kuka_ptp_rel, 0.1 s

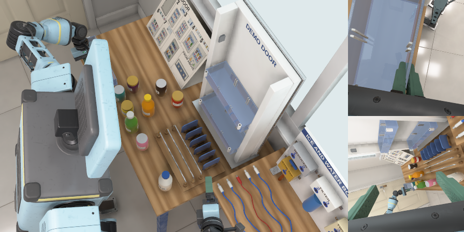R joints 85 65 -49 111 124 -59 42, 474 -191 422, 19 87 -46, 6 -48 -88, 110. L joints 119 123 -136 89 110 -60 -119, 98 613 27, 10 -37 -92, -96 -27 0, 4. Torso joints 461. Base. Camera 253 -499 1712, 11 42 -90, 98 -18 4

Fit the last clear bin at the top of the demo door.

R: PTP_REL {A1 0.02, A2 -0.05, A3 -0.02, A4 -0.03, A5 -0.03, A6 -0.01, A7 0.02}
L: PTP_REL {A1 -2.20, A2 0.61, A3 3.38, A4 2.31, A5 -0.17, A6 -1.13, A7 1.69}
L: GRIP(0.0)
